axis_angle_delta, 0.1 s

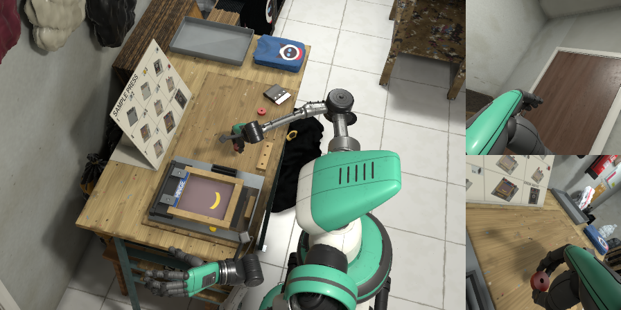R 432 -381 79, 0 -1 -100, 52 -85 1, 26, tips 15 26 124, 24 67 125, 6 67 125, -10 42 56, -22 42 51. L 450 326 457, 99 -12 -9, -15 -89 -44, 96, tips 15 12 123, 21 -106 124, 4 -106 125, -13 -107 122, -28 -104 102. Base. Camera 166 878 1640, 14 -61 -78, -96 -26 4

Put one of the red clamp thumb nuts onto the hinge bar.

right position: 1.1 1.8 0.7; rotation: 0.01 -0.05 1.00 9.5; gripper: 1.1; thumb: 0.3 2.7 -1.0; index: -0.2 -1.6 -0.5; middle: -0.1 -1.2 -0.5; ring: 0.0 0.0 0.0; little: 0.1 0.0 0.0
left position: 0.0 0.0 0.0
base: 0.0 0.0 0.0
